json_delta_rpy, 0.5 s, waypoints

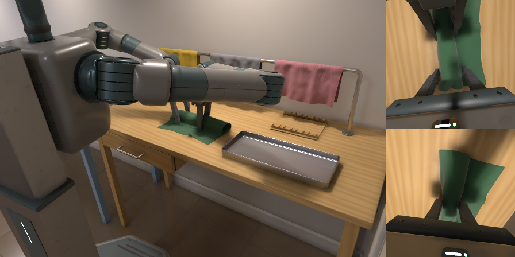R 571 -194 817, 5 17 -98, -99 13 -3, 44. L 586 -81 820, -4 -17 -98, -99 13 1, 72. Base. Camera -428 -751 1419, 75 46 -48, 48 -87 -8

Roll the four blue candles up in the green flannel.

{"right": {"position": {"x": 1.7, "y": -0.5, "z": 12.3}, "rotation": {"roll": -2.5, "pitch": -18.2, "yaw": 0.4}, "grip": 0.32}, "left": {"position": {"x": -2.1, "y": -2.9, "z": 8.9}, "rotation": {"roll": 1.1, "pitch": 9.0, "yaw": 0.1}}}
